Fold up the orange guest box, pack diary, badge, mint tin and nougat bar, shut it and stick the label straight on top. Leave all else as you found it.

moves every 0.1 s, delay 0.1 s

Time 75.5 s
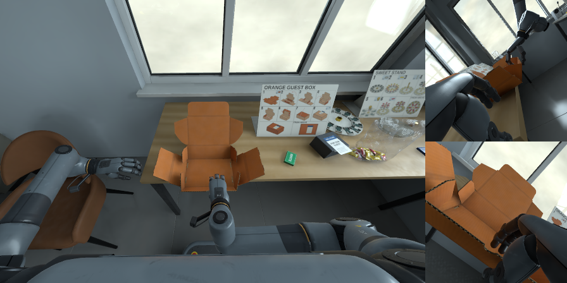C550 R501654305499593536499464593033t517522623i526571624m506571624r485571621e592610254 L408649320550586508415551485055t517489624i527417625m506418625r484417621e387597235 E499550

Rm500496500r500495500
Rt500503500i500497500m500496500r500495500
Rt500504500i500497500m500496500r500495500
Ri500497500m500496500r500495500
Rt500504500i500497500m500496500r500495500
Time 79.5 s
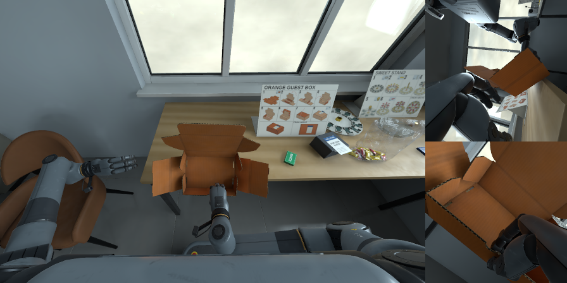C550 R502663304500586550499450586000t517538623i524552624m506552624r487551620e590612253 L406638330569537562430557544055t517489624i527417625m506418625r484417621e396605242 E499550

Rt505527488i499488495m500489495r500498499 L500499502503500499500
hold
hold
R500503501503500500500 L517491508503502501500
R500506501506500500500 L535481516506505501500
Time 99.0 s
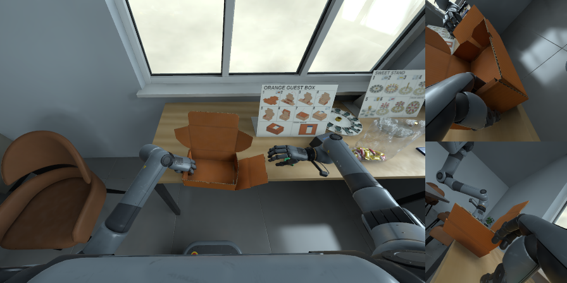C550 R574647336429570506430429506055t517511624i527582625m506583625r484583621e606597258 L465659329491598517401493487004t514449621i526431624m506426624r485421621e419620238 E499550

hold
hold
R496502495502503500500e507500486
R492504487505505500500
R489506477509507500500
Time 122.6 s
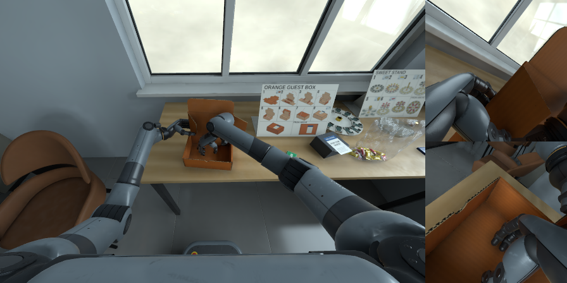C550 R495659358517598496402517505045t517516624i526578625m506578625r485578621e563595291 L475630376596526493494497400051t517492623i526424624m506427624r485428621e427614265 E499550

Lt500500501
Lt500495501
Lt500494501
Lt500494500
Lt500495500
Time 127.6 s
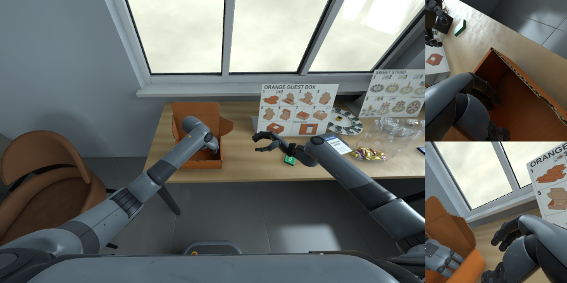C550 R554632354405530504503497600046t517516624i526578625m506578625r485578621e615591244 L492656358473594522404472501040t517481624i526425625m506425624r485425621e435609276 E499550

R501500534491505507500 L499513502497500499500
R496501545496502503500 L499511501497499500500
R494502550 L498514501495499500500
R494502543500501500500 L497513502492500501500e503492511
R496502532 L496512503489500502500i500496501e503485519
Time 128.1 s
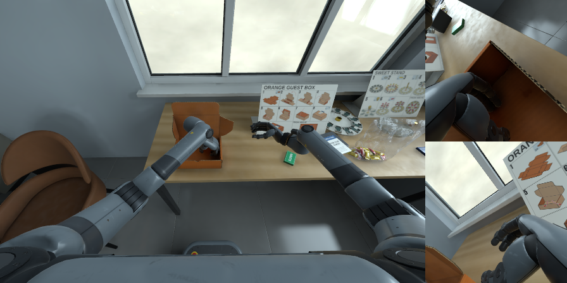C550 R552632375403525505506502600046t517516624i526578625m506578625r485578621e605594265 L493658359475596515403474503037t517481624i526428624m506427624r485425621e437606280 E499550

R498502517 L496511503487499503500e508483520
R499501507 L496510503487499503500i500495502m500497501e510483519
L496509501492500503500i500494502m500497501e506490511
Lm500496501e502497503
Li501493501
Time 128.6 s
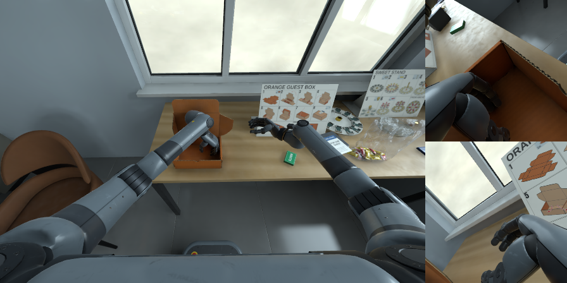C550 R552632380404526506507502600046t517516624i526578625m506578625r485578621e602594268 L493658360474596499404474507038t517481624i526428624m506426624r485425621e440599288 E499550

R500501501 Lm500496501
L497509499500498502500i501492501m500496501
R496501503 L498505501505495502500m500496501
R492500505499499500500 L497500503510493501500i501492501
R487499508499498500500 L488497502511494501500i501492501m500497500
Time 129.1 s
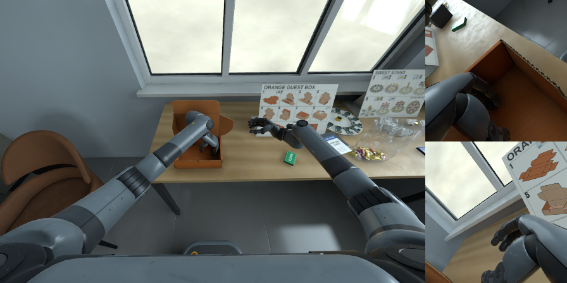C550 R550632380403526505506503600046t517516624i526578625m506578625r485578621e602594269 L492657360473596505404473500041t517481624i526424625m506423625r485425621e437601285 E499550

R484498509500498499500 L477496500508497501500m500501500
R483498508500498499500 L472500500504499500500m500502499
R483497508500497500500e491496514 L473504501501500500500i500503500
R482498508 L484509502497500500500i500505500m500502500
R484499509500498500500 L493513504492500501500i499507499m500501500
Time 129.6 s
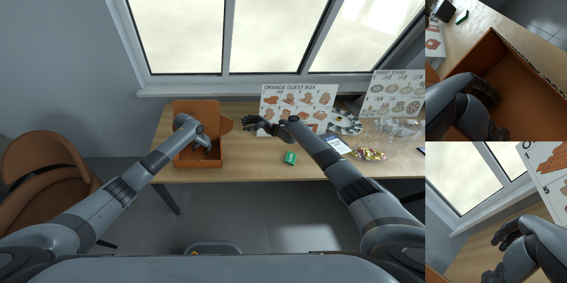C550 R541631385403526501501503600046t517516624i526578625m506578625r485578621e597593276 L481657361474596510404474496043t517482624i527420625m506424624r485425621e429604281 E499550

R487500508 L496513504489500502500i499507499
R490501508500499500500 L494512504489500502500i499506499
L495509502493500502500
L495508500i500500501
Lm500498501
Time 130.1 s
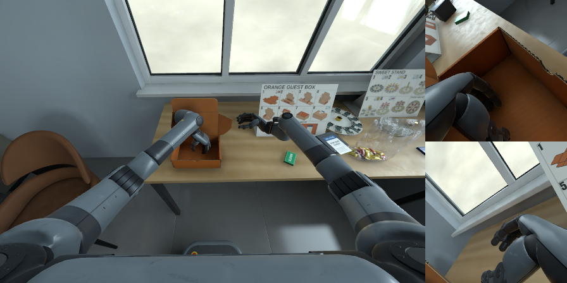C550 R537630387403526499499502600046t517516624i526578625m506578625r485578621e594593279 L481658362473596497404473500037t517481624i526429624m506427623r485425621e434599287 E499550

Li500497502m500497502
hold
Li500495501m500496502
R499501502
R499502503 Li501494501
Li501494501
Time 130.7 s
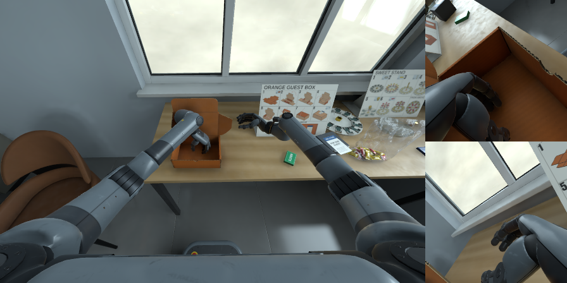C550 R537631387403526499499502600046t517516624i526578625m506578625r485578621e593593279 L481658362473596498404473500038t517481624i526428624m506426624r485425621e434599287 E499550

Li501493501m500496502
Li501492501m500495502
hold
R496501502499500500500 Li501491501
R489501502497500500500 L498510498
R484502502 Li501491501
R483502502 Li501490501
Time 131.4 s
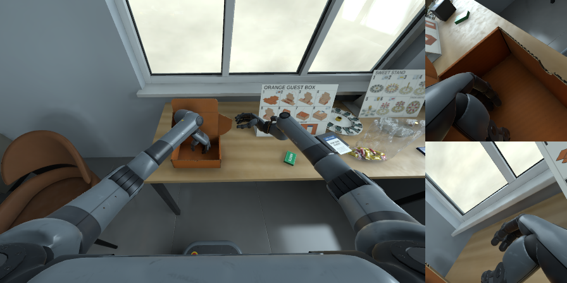C550 R533631387403526498499505600046t517516624i526578625m506578625r485578621e593593280 L481658363473596498404473500038t517481624i526428624m506425624r485425621e434599287 E499550

R482502502 Lm500495502
R481501502 Li501489501
R480501500
R480501497e502498500 Li501488501
R483501492e507497497 Lm500495502
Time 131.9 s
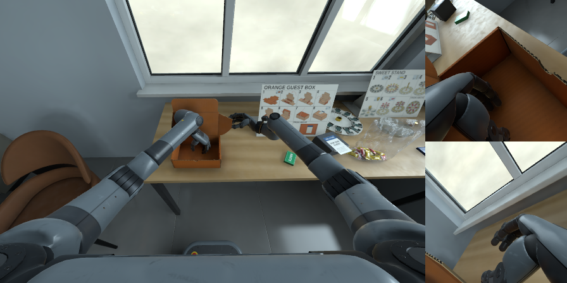C550 R522631387403526498499505600046t517516624i526578625m506578625r485578621e591593281 L481658363473596498404473500039t517481624i526427624m506425624r485425621e434599287 E499550

R489500487e512498491 Li501487501
R490500482e514499488 Lm500495502
R487501478499500500500e515498487 Li501487501
R481500480t500498500 Li501486501
R476501486t500495500
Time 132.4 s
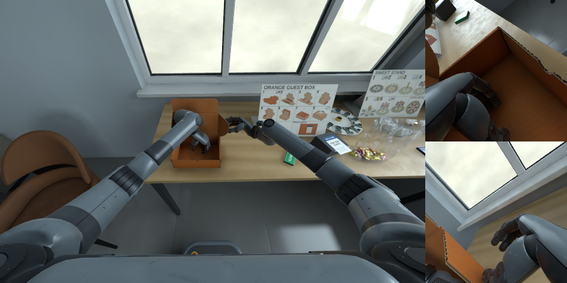C550 R514630376403526499500505600041t517521623i526578625m506578625r485578621e598592276 L480658363473596498404473500039t517481624i526427624m506425624r485425621e434599287 E499550

R473501494t500493500 Li501485501
R471501501t500492501
R471501506
R475501510 Li501484500m500495502
R479501510
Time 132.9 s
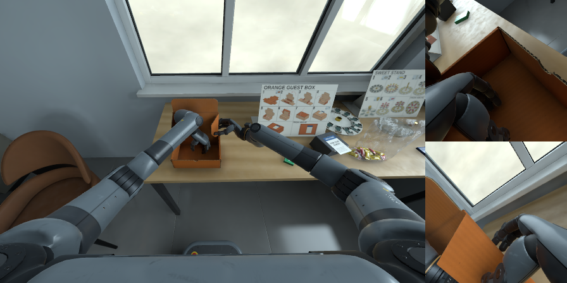C550 R502630377403526498499505600050t516512624i526578625m506578625r485578621e594591281 L480658363473596498404473500040t517481624i526426625m506425624r485425621e434599287 E499550

R482502508t501501500
R488502506t501502500
R495502504t501503500
Rt501504499
Rt501504499 Lm500496502
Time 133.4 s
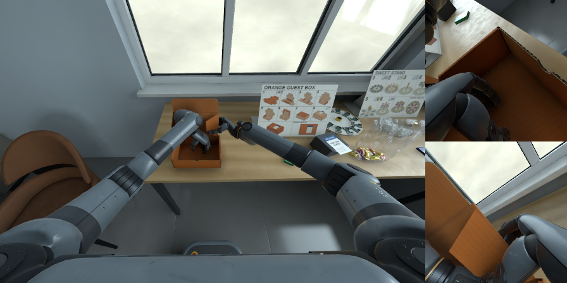C550 R497630378403526498499505600049t517512624i526578625m506578625r485578621e590590284 L480658363473596498404473500041t517481624i526424624m506424625r485425621e434599287 E499550

Rt501504499 Li501487501
Rt501504500
hold
R501502503t500504500 Lm500497502
R501502504
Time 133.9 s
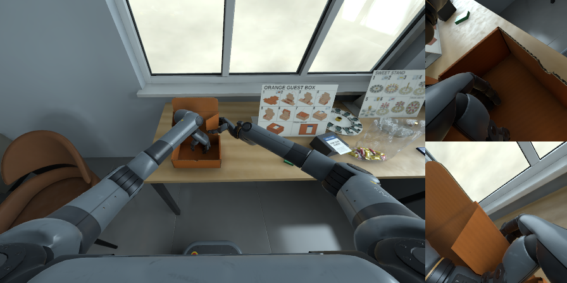C550 R497630378404526498500505600047t517515623i526578625m506578625r485578621e590590284 L480658363473596498404473500041t517481624i526424624m506424625r485425621e434599287 E499550

R501502503
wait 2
Rt500501500i500497500m500497500r500498500 Li501488502
Ri500495500m500495500r500496500
Rt500500501i499495500m500495500r500496500 Li501488501m500497501
Rt500500501i499494500m500495500r500496500
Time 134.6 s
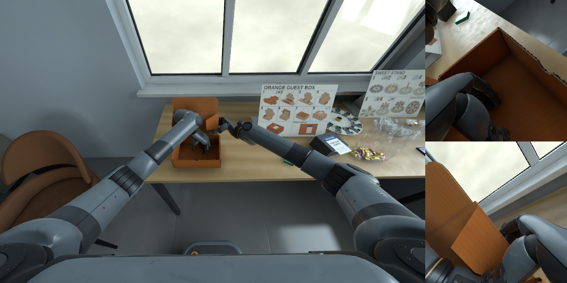C550 R497631379403526498500505600043t517515624i526574625m506574625r485575621e590590284 L481657363473596498404473500040t517481624i526425626m506424626r485425621e434599288 E499550

Rt500501500i499494500m500495500r500496500
Ri499494500m500495500r500496500 Lm500497500
Ri499494500m500495500r500496500
Rt500501500i499494500m500495500r500496500
Ri499494500m500495500r500496500
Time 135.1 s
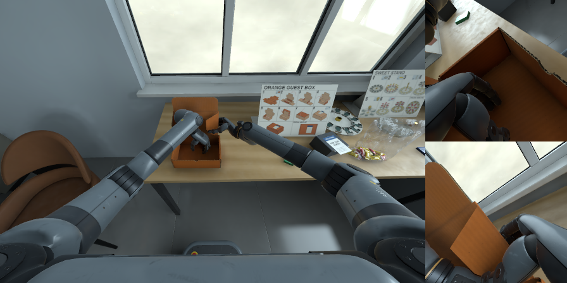C550 R497631379403526498500505600035t517514624i525565625m506567625r485569621e590590284 L481657363474596498404473500041t517481624i526425625m506424625r485425621e434599287 E499550

Ri499494500m500495500r500496500 Li501488500m500498500
Ri499494500m500495500r500496500
Rm500495500r500496500 Lm500499500
Rm500495500r500496500
Rt500509499i500497498m500500499r501492500
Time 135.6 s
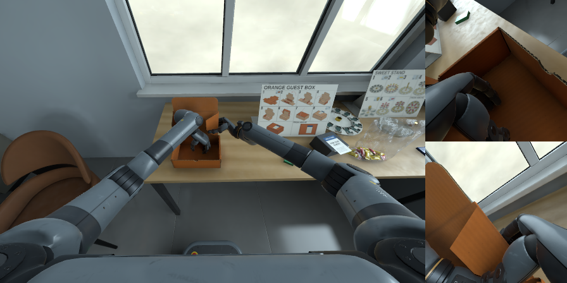C550 R497631379403526498500505600028t517514624i524557625m506559625r486563621e590590284 L480658363473596498404473500041t517481624i526425624m506424624r485425621e434599287 E499550

Rt500511499i500497498m500501499r501491500 Lm500499501
Rt500512499i500495499m500499500r501492500
Ri500495499m500498500r501494500
Rt501508499i499493499m500497500r500496500
Rt501509499i499492498m500496499r500496500 Li501488501
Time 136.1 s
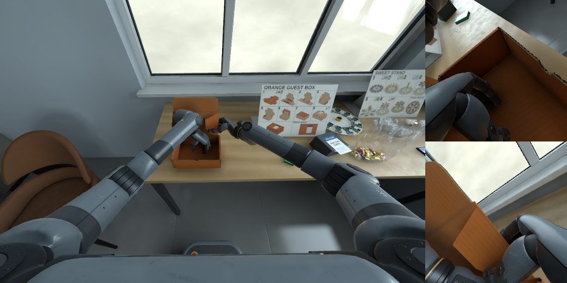C550 R497631379403526498500505600017t517523623i524554624m506558624r487553621e590590284 L481658363473596498404473500040t517481624i526425624m506424624r485425621e434599287 E499550

Rt501510498i499492498m500496499r500496500 Lm500500501
Rt501510498i499492498m500495499r500496500
Rt500510498i499491497r500496499
Rt500510498i499490497m500496500
Rt501512497i499489496m500497499r500496498
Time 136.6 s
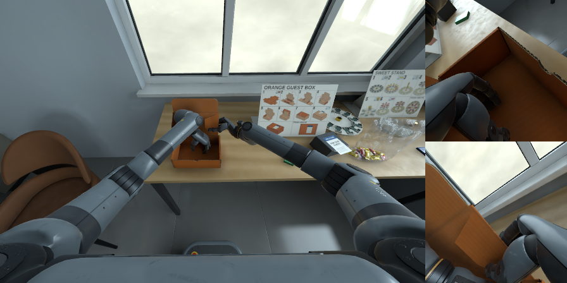C550 R497630379403526498500505600006t517528623i524549624m506552623r487550621e590590284 L481658362473596498404473500040t517481624i526425624m506425625r485425621e434599287 E499550

R499502500t501514496i499488495m500496499 Li501488502
Ri499490496
Rt501512498i499492497m500498500r500497499
Rt501509498i499493497
Rt500507499i500494498m500499500r500498499
Rt500506499 Li501487500 E492498
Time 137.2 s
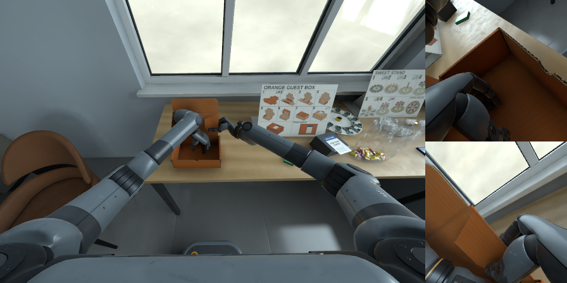C550 R497630379403526499500505600005t517528623i524549624m506550624r487549621e590590284 L481657363474596498404474500040t517481624i526426625m506425625r485425621e434599287 E499550

Ri500495498 E470493
E438485
Lm500499500 E404477
E380472
E369469
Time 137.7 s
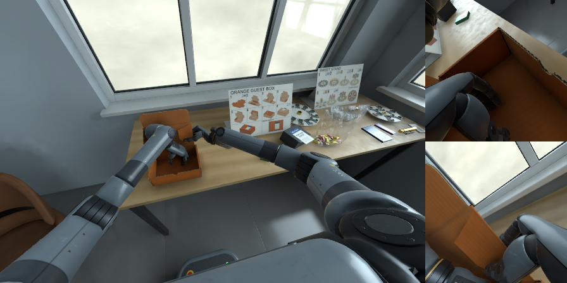C544 R434633363413526459459505591005t517527624i524549624m506550624r487549621e558593315 L426660341477596487412473460040t517481624i526425625m506425625r485425621e414601254 E475544

Li501487501 E374470
L499511498 E394475
E427483
hold
hold
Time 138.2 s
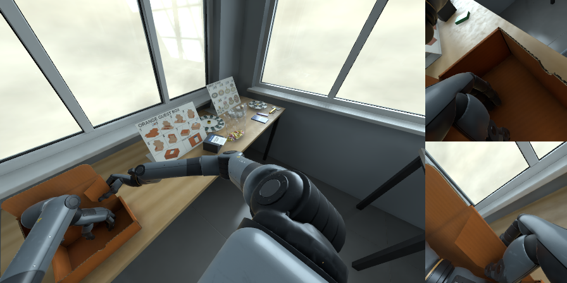C538 R380636320439526425423505564005t517527624i524549624m506550624r487549621e512596330 L382663296485596478438473426040t517481624i526425625m506425625r485425621e410604213 E449538

Li501486501
hold
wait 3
R498501501
hold
Li501486500
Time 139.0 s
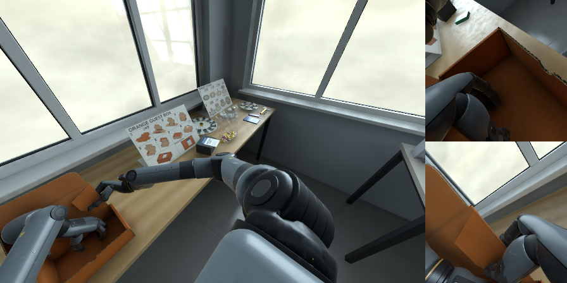C538 R378636317441526424422505562005t517527624i524548624m506550623r487549621e510596330 L381663294485596478440473425040t517481624i526425624m506425624r485425621e410604211 E448538

hold
hold
Lm500501500
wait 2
Rt501505499i500497499r500499500 Li501487501
Rt500502500i500499500r500499500
Rt500499500i500501500m500501500r500501500 Lm500499501
Rt500499500i500501500m500502500r500502500 Li501487502
Rt500498500i500502501m500503500r500503500
Rt500498500i500502501m500503500r500503500
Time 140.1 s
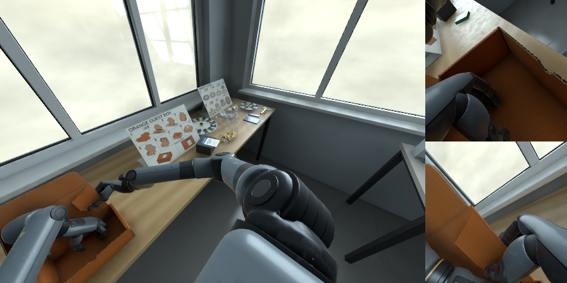C538 R378636317441526424422505562010t516525624i524551625m506551623r487550621e510596331 L381663294485596478440473425040t517481624i526425625m506425625r485425621e410604211 E448538

R498502502t500495499i501508500m500509500r499508500 Lm500499500
Rt501490499i502516501m500516501r499516500
Rt501490499i502518500
Rm500510501r499509500
Ri501506499m500505500r499506500
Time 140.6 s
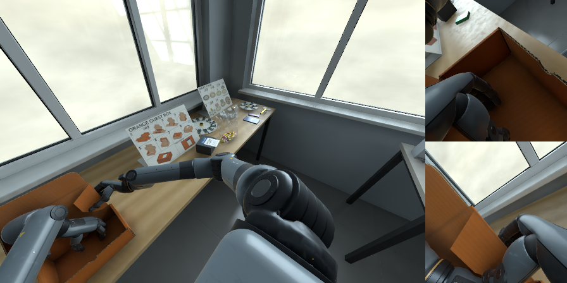C538 R378636318441526424422505562037t517514623i525567626m506567624r486565621e510596330 L381663294485596478440474425040t517481624i526425625m506425625r485425621e410604211 E448538

Rt501500500
R499502501t500502500m500501500
R500502500t500503500
R502502501t500504500
R505502505t500504500 Li501487500
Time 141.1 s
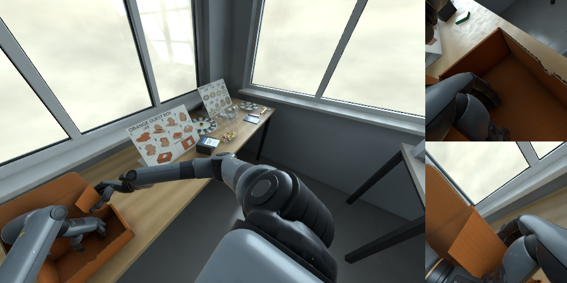C538 R379636317441526424422505562041t517513623i526570625m506570624r485570621e511596331 L381663294485596478440474425040t517481624i526425625m506425625r485425621e410604211 E448538

R508502510t500504500
R512501515t500504500 Li501487500
R515502519t500504500
R517501522500500500500
R520502524t500501500
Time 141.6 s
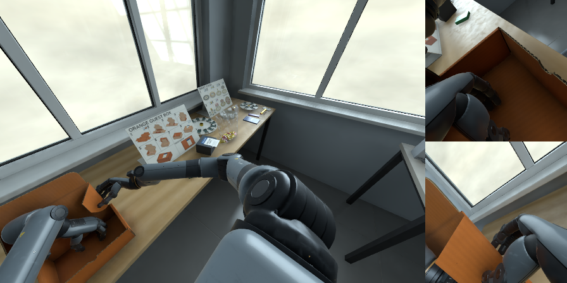C538 R386636324441526424422505562036t517518623i526570625m506570624r485570621e518598331 L381663294485596478440474425040t517481624i526425624m506425625r485425621e410604211 E448538

R523502526
R526500530t500501500e521500501 L500510497500500502500
R528496534t500503500e520496503 L500508495504500508500
R527489534501500500500t500504500 L501502492509500514500
R519473522504499499500t500505500 L505488490511500516500
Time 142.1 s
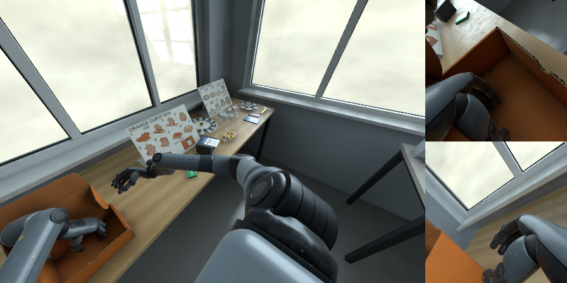C538 R402634341440527424422505563033t517520623i526570625m506570624r485570621e530597331 L381662293475596486442474423042t517481624i526421625m506424625r485425621e411609202 E448538

R513460509509499498500 L511471488512498515500i501492501
R516458503516498497500 L517456483516493511500i500505500
R523464501522498495500 L521454476520488504500i499511500
R525466501525498495500e523436516 L520462469520485498500i499511500
R524468502525497495500 L517474465519484495500i499507500e540518452
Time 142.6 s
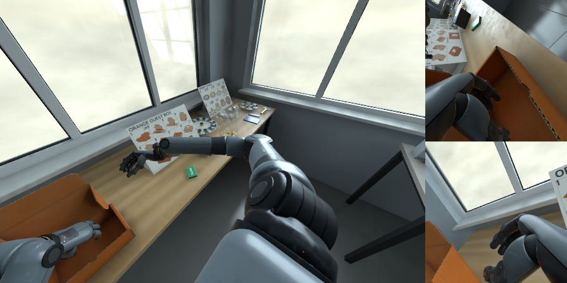C538 R411616345444550434421493561030t517524623i526570625m506570624r485570621e543571341 L388644284462592508456489411043t517481624i527420625m506424625r485425621e421618176 E448538

R523468503525497495500 L513484462518483492500e547515453
R524469502525498495500 L509487462516483490500e547509458
R524469500525498495500 L501481465514484490500e538504469
R524469500525497495500 L492471472511484491500e526502482
R524470501526497495500 L481461480508484492500e508501497
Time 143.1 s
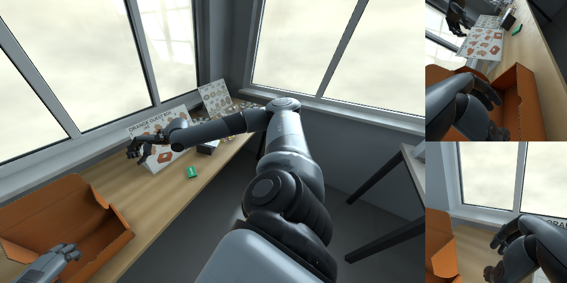C538 R427598348454583467416472547030t517524623i526570625m506570624r485570621e556547338 L392631264472592526490524404040t517481624i526425625m506424625r485425621e442622157 E448538

R523471502525498495500 L473455486506485492500e493501508
R522471501525498495500 L470452488505485492500e484500514
R522472501524498495500 L470450488505485493500e478498517
R519478500519498496500 L471448487505485493500e474496519
R513484500513498497500 L470448487505485493500e470493520
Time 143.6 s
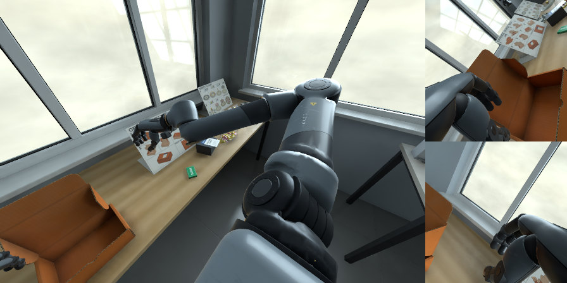C538 R438584349462593503412463531030t517524623i526570625m506570624r485570621e567532328 L378607258477593529518533408040t517481624i526425625m506424625r485425621e433622164 E448538

R506493501507499498500 L470449489505486493500e467490521
L471453490505486493500
L476462492504488495500
L484473493502492497500
L493485496501496499500
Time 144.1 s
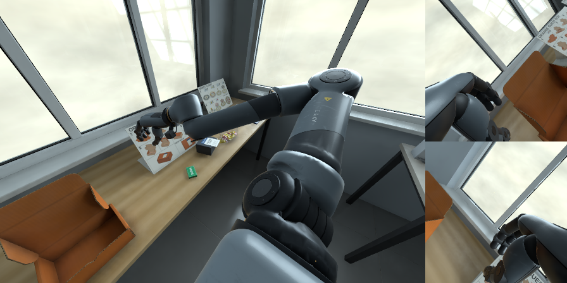C538 R441581350464593511411463527030t517524623i526570625m506570624r485570621e568530326 L363582252481593532545537419040t517481624i526425625m506424625r485425621e418616173 E448538

hold
L500500500500500500500
L500501500
hold
hold
